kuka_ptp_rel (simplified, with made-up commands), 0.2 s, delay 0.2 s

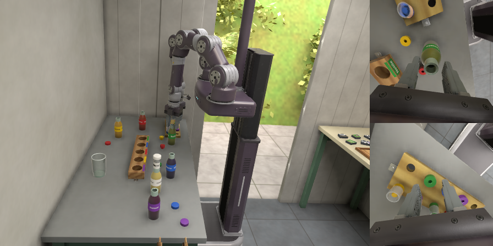R joints 43 41 54 102 -1 -15 -87, 219 -336 65, -1 1 -100, -70 71 1, 43. L joints -53 44 31 100 -2 5 115, 259 -77 119, 0 1 -100, -86 50 0, 46. Torso joints 826. Base. Camera 334 1348 744, -9 -92 -39, -99 7 8

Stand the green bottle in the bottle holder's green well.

L: PTP_REL {A1 -0.08, A2 0.00, A3 -0.04, A4 -0.06, A5 0.03, A6 0.16, A7 0.04}
L: GRIP(12.3)
